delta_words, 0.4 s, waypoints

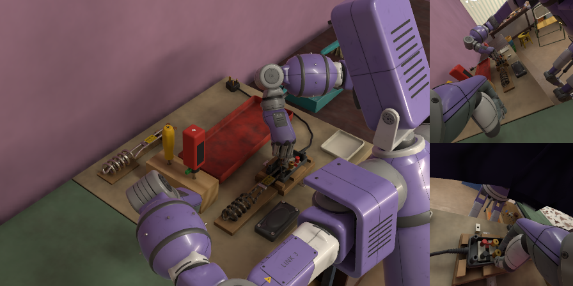R 206 1022 1165, 0 100 -3, 29 -3 -96, 6, tips 15 32 124, 16 61 125, 7 45 63, -10 43 56. L -38 945 829, 0 100 0, -49 0 -87, 0, tips 21 -44 80, 17 -46 124, 6 -44 75, -10 -40 66. Base. Camera 1926, 1 64 77, 100 -2 0

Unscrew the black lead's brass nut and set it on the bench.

R right 3 down 1 away 3 tipaway 1 cw 18 open 1t500499500i500499500m500500500r500499500 L right 0 tipaway 0t500500499i499499501m500500501r500500501
